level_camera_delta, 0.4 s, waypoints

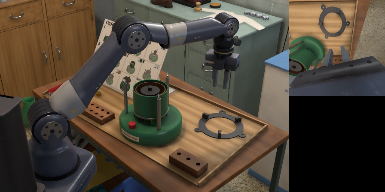R 260 701 1259, 0 100 0, 89 0 -46, 27. Base. Camera 946, -1 51 86, 100 2 0

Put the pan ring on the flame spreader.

R517661502500474499500 B500500500
